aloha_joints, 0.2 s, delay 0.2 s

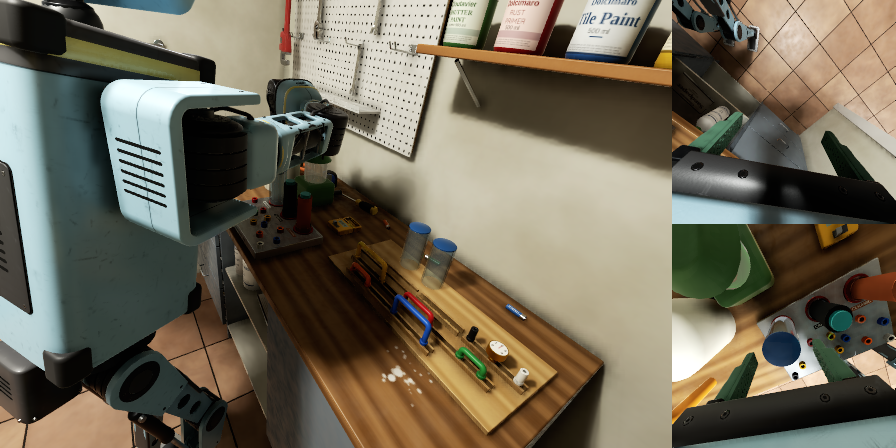R joints 98 6 -82 63 -97 95 104, 548 -19 188, 1 0 -100, -73 -68 -1, 77. L joints -12 69 41 134 86 -114 32, 253 447 198, 0 -1 -100, 0 100 -1, 110. Torso joints 502. Base. Camera -287 -562 538, 81 31 -50, 42 -90 12
[-0.216, 1.200, 0.712, 2.334, 1.508, -1.990, 0.552, 1.00, 1.709, 0.105, -1.423, 1.099, -1.699, 1.665, 1.807, 0.70, 0.502, 0.000, 0.000, 0.000]

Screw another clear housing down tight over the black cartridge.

[-0.215, 1.201, 0.713, 2.335, 1.509, -1.991, 0.553, 1.00, 1.707, 0.330, -1.408, 1.321, -1.672, 1.690, 1.649, 0.70, 0.502, 0.000, 0.000, 0.000]
